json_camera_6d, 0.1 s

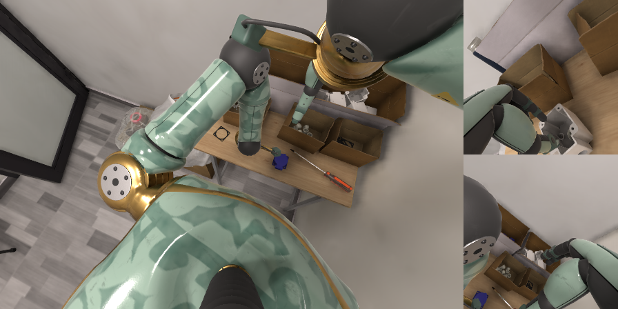R 122 -91 284, 0 36 93, 58 -76 29, 81, tips 13 -10 103, 18 89 104, 3 90 105. L 56 -53 654, 1 35 94, 0 94 -35, 13, tips 13 -21 105, 13 -57 105, 5 -37 60. Camera 667, 0 -36 -93
{"right": {"position": [0.122, -0.091, 0.284], "rotation": [-0.812, -0.544, 0.213, 0.584, -0.757, 0.292], "gripper": 0.081, "thumb": [0.013, -0.010, 0.103], "index": [0.018, 0.089, 0.104], "middle": [0.003, 0.090, 0.105]}, "left": {"position": [0.056, -0.053, 0.654], "rotation": [1.000, 0.000, -0.008, -0.003, 0.935, -0.354], "gripper": 0.013, "thumb": [0.013, -0.021, 0.105], "index": [0.013, -0.057, 0.105], "middle": [0.005, -0.037, 0.060]}}

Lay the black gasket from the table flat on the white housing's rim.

{"right": {"position": [0.122, -0.091, 0.284], "rotation": [-0.812, -0.544, 0.212, 0.584, -0.758, 0.291], "gripper": 0.081, "thumb": [0.013, -0.010, 0.103], "index": [0.018, 0.089, 0.104], "middle": [0.003, 0.090, 0.105]}, "left": {"position": [0.048, -0.051, 0.645], "rotation": [1.000, 0.000, -0.007, -0.003, 0.935, -0.354], "gripper": 0.013, "thumb": [0.013, -0.022, 0.105], "index": [0.013, -0.058, 0.105], "middle": [0.005, -0.037, 0.062]}}
